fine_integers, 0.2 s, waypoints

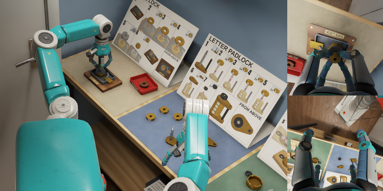R 418 -21 1090, 0 0 -100, 0 100 0, 126, tips 0 -73 123, 72 0 123, 0 72 123, -72 0 123. L 255 727 922, -1 0 -100, -100 1 1, 21, tips 0 17 122, 17 0 122, 0 -17 122, -17 0 122. Base. Camera -7 -976 2215, 20 74 -65, 98 -21 7
41843,-2109,109042,-3,-31402,-1,12610,0,-7256,12322,7236,0,12328,0,7238,12328,-7237,0,12328,25507,72712,92186,22041,-22319,-116,2072,0,1735,12184,1703,0,12183,0,-1677,12220,-1721,0,12178,0,0,0

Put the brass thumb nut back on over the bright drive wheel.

41829,-2114,109047,-2,-31409,-2,12610,0,-7253,12323,7235,0,12329,0,7235,12329,-7235,0,12329,25569,72719,91762,22021,-22326,-123,572,0,-236,10962,-1057,0,10368,0,1212,10269,1054,0,10348,4,0,5
